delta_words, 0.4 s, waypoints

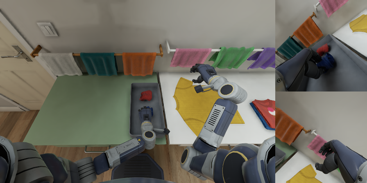R 312 466 432, -5 86 50, -9 -50 86, 37, tips 15 21 124, 21 73 125, 4 73 125, -13 73 122, -28 76 109. L 60 720 312, -2 90 43, 4 43 -90, 11, tips 16 -38 122, 20 -64 125, 4 -64 124, -12 -60 122, -28 -62 109. Base. Head 0 55. Camera 1559, 0 82 57, 100 0 0

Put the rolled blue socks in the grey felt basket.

R right 0 open 1t500500500i500499500m500500500r500500500l500499500 L left 1 up 2 away 10 tipnear 9 close 11t500489496i500509497m500503499l500500500 B500500500
